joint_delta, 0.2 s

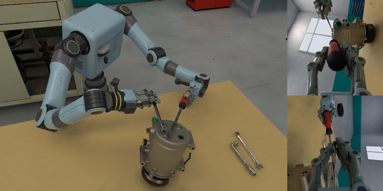R joints 49 58 98 108 -73 64, 589 -347 245, 56 76 -32, 30 18 94, 5. L joints 72 -20 33 92 -75 3, 662 -199 159, -4 -97 22, -5 -22 -97, 30. Torso joints 201. Camera 851 -938 824, -35 67 -65, 88 47 1

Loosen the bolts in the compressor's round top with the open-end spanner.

R524486489488475538495 L504501497495497503471
